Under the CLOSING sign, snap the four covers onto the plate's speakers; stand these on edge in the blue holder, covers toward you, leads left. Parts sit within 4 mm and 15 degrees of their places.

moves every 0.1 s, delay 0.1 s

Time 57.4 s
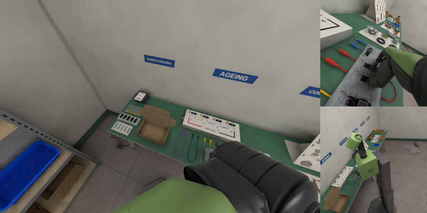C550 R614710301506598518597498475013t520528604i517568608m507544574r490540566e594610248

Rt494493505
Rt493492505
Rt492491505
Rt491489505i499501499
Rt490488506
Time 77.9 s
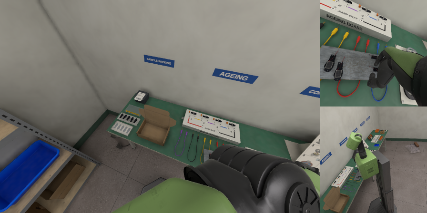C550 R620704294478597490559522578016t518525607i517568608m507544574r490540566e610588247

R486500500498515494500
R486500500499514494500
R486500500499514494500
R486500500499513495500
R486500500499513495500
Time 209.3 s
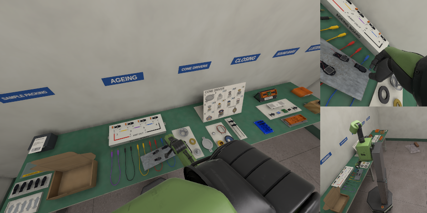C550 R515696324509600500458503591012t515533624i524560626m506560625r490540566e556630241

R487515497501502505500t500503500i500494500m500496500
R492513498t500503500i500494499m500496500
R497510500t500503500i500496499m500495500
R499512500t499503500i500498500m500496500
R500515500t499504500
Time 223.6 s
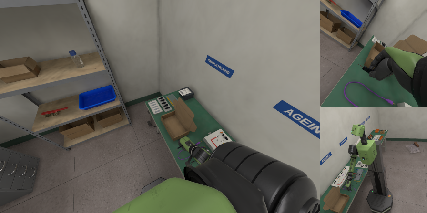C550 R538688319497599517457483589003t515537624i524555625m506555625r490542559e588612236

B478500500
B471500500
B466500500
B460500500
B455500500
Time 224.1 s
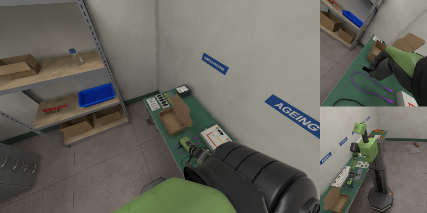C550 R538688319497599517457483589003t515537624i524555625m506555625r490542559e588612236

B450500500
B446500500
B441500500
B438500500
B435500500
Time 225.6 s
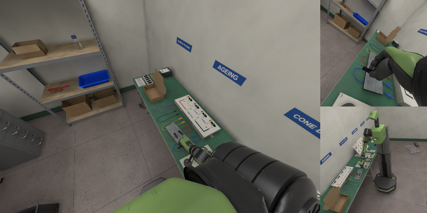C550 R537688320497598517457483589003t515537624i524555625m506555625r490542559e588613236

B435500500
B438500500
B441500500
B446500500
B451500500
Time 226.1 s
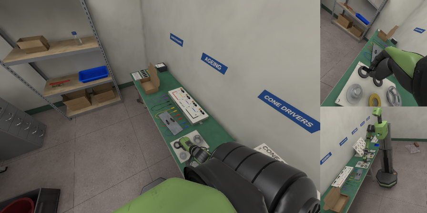C550 R537688320496598517457483589003t515537624i524555625m506555625r490542559e588613237

B456500500
B461500500
B467500500
B472500500
B478500500
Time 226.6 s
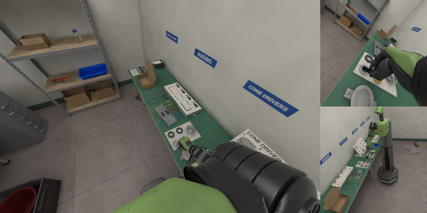C550 R537688320496598517457483589003t515537624i524555625m506555625r490542559e588613237

B485500500
B492500500
B497500499
B500500495
B500500489
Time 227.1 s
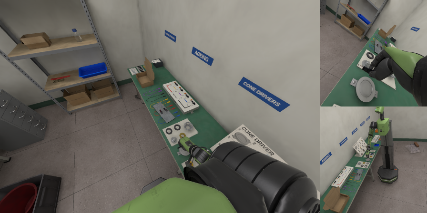C550 R537688320496598517457483589003t515537624i524555625m506555625r490542559e588613237

B500500482
B500500474
B500500467
B500500461
R500500500 B500500456
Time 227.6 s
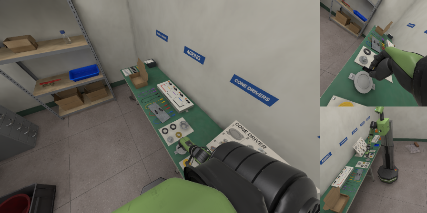C550 R537688320497599517457483589003t515537624i524555625m506555625r490542559e588613236

B500500450
B500500444
R501500500 B500500439
B500500434
Rt500506498 B500500430
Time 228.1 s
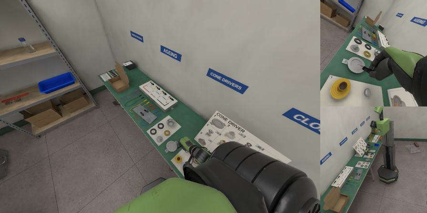C550 R538688319497599517457483589003t515537624i524555625m506555625r490542559e588612236

B500500426
B500500423
B500500420
B500500418
B500500417
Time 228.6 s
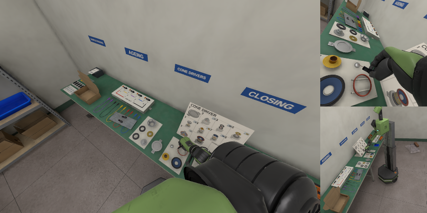C550 R538688319497599517457483589003t515537624i524555625m506555625r490542559e588612236

B500500416
B500500416
B500500415
B500500415
B500500418
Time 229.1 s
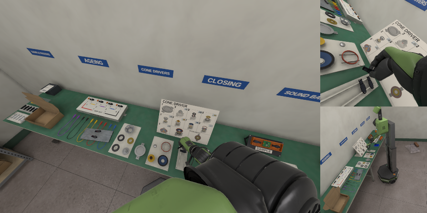C550 R538688319496599517457483589003t515537624i524555625m506555625r490542559e588612236

B500500420
B500500422
B500500425
B500500429
B500500433
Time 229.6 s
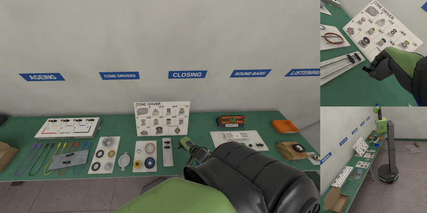C550 R538688319496599517457483589003t515537624i524555625m506555625r490542559e588612236

B500500438
B500500443
B500500449
B500500454
B500500460
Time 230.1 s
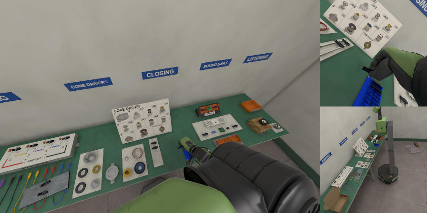C550 R538688320496599517457483589003t515537624i524555625m506555625r490542559e588612236

R499499500 B500500467
B500500474
B500500481
B500500487
R499500500
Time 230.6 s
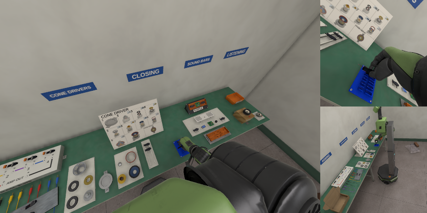C550 R538688320496599517457483589003t515537624i524555625m506555625r490542559e588612236

hold
hold
hold
hold
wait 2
R505509507500501499500
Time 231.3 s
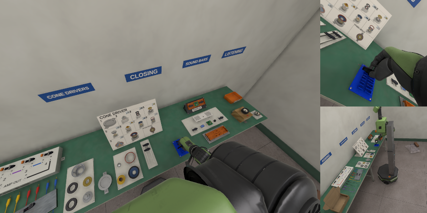C550 R537688319497599517457483589003t515537624i524555625m506555625r490542559e588612236

R510518514501502498500
R513522517501502497500
R512520516501501497500
R507512511501501498500
R503505505
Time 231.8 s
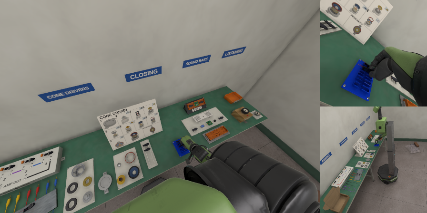C550 R542696326501598518459484590003t515537624i524555625m506555625r490542559e585616241

hold
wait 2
Rt501506498
hold
hold
R499506499500499498500t501506499
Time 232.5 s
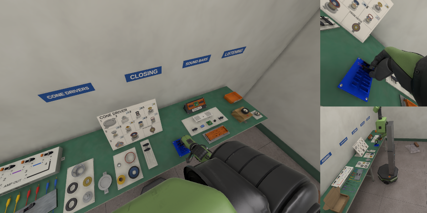C550 R543698327501598518459484590003t515537624i524555625m506555625r490542559e584617242

R498512499500498496500
R498513500500498497500
R499511500
hold
R500502500500500500500
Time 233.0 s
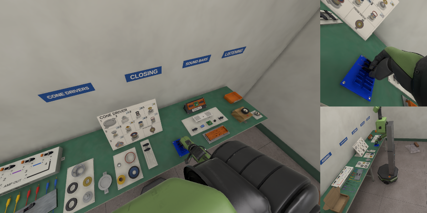C550 R543703327505598519457485589003t515537625i524555625m506555625r490542559e580620242

hold
hold
R500499499t500505499m500498500
R500498499t500502500i500499500m500499500
Rt500499500i500501500m500501500
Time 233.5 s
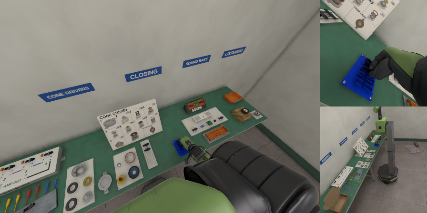C550 R543703327505598519457485589003t515537625i524555625m507555625r490542559e580620242

R500498499499500499500t500498500i500502500m500502500
R499494499498500498500t500497500i500504500m500504500
R499490499498501497500t500496500i500505500m500505500
R499484496496501496500t500492500i500509500m500509500r500499503
R499480492494502495500m500508500r500499505
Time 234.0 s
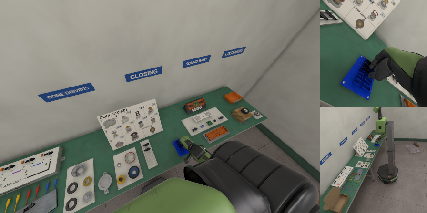C550 R543700326508598516457489590013t515533625i524560625m507560625r490542559e581619242

R500482489494502495500r500499505
R501487488495502496500r500499504
R500492492497501498500i500501500
R500497496
hold
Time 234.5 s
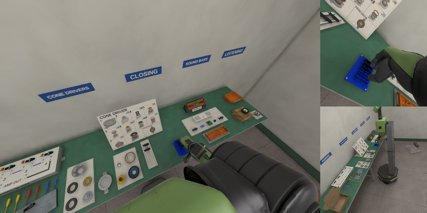C550 R543692321515599507459500591025t515527625i524566625m507567625r490540565e585616240

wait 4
Rt500499500i500502501m500499500
Rt500491501i499512502m499492494
Rt500477501i497525502m498481478
Rt500468499i495530499m499480462
Rt500471497i493525496m502487463
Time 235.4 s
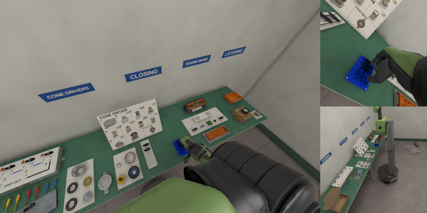C550 R543693321515599507459500591036t515517626i523580628m504556616r490540566e585616240

Ri494514496m501497475
Rm500500488
Rm500500495
Rm500499498
hold
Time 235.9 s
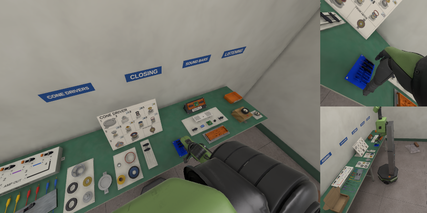C550 R543693321515599507459500591071t515488623i515605623m506544575r490540566e585616240

Rm500500499
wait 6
R491502501499503502500t500502501i500494502
R481504502499506505500t500510501i500483500
R471506503499508509500t500512501i500483497
R464507503498509511500t500513501i500488492
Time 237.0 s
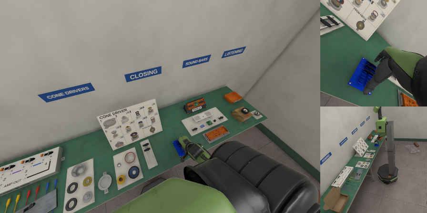C550 R538694321510599505464499593060t515493624i515592625m506544574r490540566e581619239

R460509503498510512500i501488484
R460509503498510513500i501489487
R461509503497510514500t500500497i501490492
R462508503497510513500t500505493i501492498
R468507502498508511500t501510485
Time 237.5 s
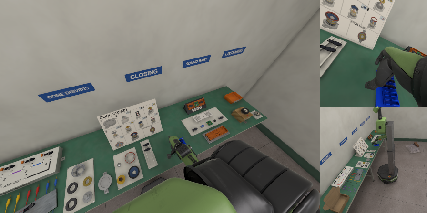C550 R516699323487599501483497599039t515504624i516573608m506544574r490540566e563627238

R477505501499506508500t501511484
R487503500499504505500t501509489
Rt501509495i500499500
Rt500505500
Rt500504499i501493498m500500499r500500499
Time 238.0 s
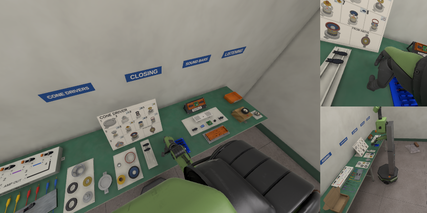C550 R507700324476597500491498600020t517521607i517569608m506544574r490540566e554630238

R500500500t500500499i500499500m501500500r500500501
Rt500503498i500498499m501500500r500500501
Rt500502500i499503501m500500501 B500500509
B500500525
R499500500 B500500543
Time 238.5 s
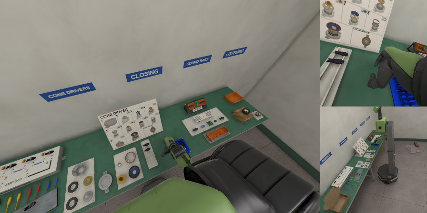C550 R507700324476597500491498600016t516525606i517567607m507544574r490540566e554630238

R498500501i500501500 B500500556
R498500501 B500500564
R499500500 B500500565
B500500561
B500500550
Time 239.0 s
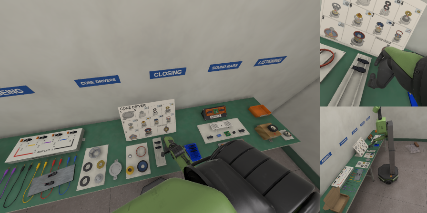C550 R507700324476597500491498600016t517525606i517569608m506544574r490540566e554630237

B500500535
B500500517
R501500500
hold
hold
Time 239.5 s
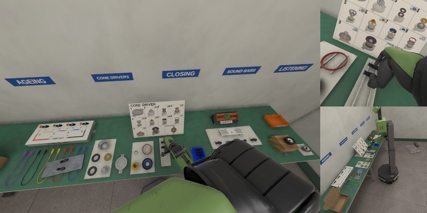C550 R507700324477597500491498600016t517525606i517569608m506544574r490540566e554630238

hold
hold
hold
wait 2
R501502500
R501505500
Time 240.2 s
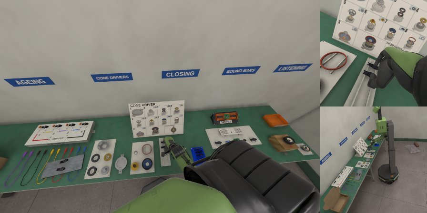C550 R507700324476597500491498600016t517525606i517569608m506544574r490540566e554630238

R501507500
R501508500
R502508499
R502509499
R502513500
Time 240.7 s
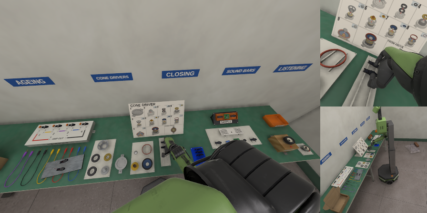C550 R508704324477597500491498600016t517525606i517569608m506544574r490540566e554630239

R501514500
R500509500
hold
hold
R500500500
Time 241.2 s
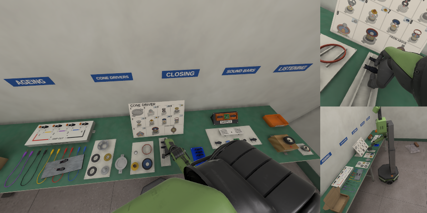C550 R508709324477597500491498600016t517525606i517569608m506544574r490540566e553631240

Rt501504500i500496500
Rt501509500i501492500
Rt500502499i500498499m500500499r500500499
Rt500500499i500498500m499500500r500500499
Rt501500500i500495500m500500501r500501500
Rt500502501i500496501m500500501r500500501
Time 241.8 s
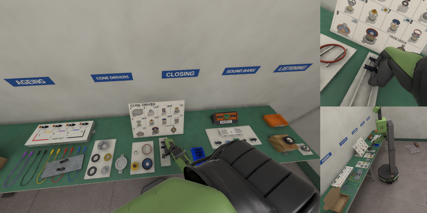C550 R508709324477597500491498600010t517529606i518564607m506544574r490540566e553631240

Rt500504500i500496500
Rt500502500i500499500
Rt501502498i501497498m500500499r500500499
Ri501496498m500500497r500500497
Rt500503499i501495498
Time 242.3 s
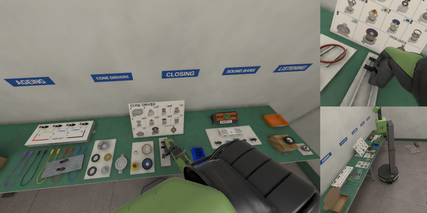C550 R508709324477597500491498600006t518531607i518561608m506543574r490540566e553631240

Rt499503499m500500497r500500497
R500499500m500500497r500500497
R500495500m500500497r500500497
R500490500
R501483499500499499500m500500497r500501498
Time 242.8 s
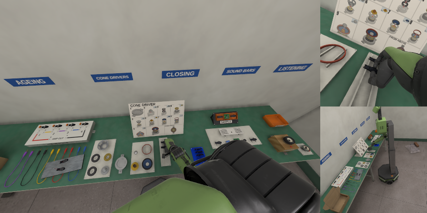C550 R508708324477597500491498600006t518531607i518560609m506543569r490540561e553631240

R504478496499499498500
R516478488499498496500
R527481481499498495500
R533484477498498494500
R534485477499498495500
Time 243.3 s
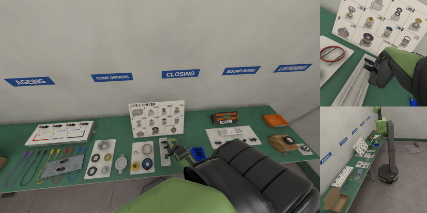C550 R515698319482598499489499599006t518531607i518560609m506543566r490541559e562627234

R528488481499498496500
R519492486
R510496492
R504499497
R501500500500500499500
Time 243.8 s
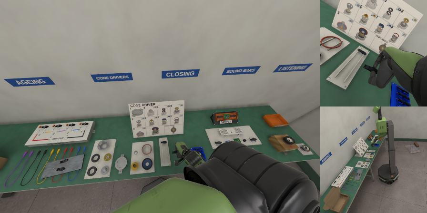C550 R528693310488599497486502599006t518531607i518560609m506543566r490541559e576619229

hold
hold
R499500500500500500500
hold
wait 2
B500500502
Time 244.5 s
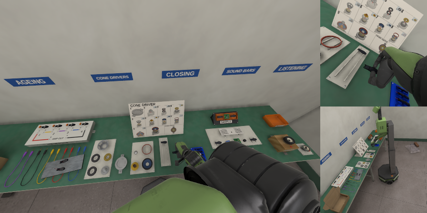C550 R528693310488599496486502599006t518531607i518560609m506543566r490541559e576619229

B500500508
B500500516
B500500524
B500500532
B500500540
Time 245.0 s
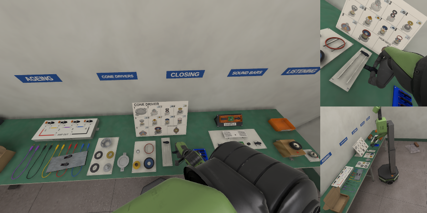C550 R528693310488599496486502599006t518531607i518560609m506543566r490541559e576619229

B500500547
R499499500 B500500554
B500500560
B500500565
B500500569
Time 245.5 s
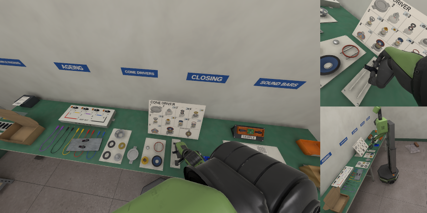C550 R528692310488599496486502599006t518531607i518560609m506543566r490541559e576619228

B500500574
B500500578
B500500580
R499500500 B500500582
B500500583
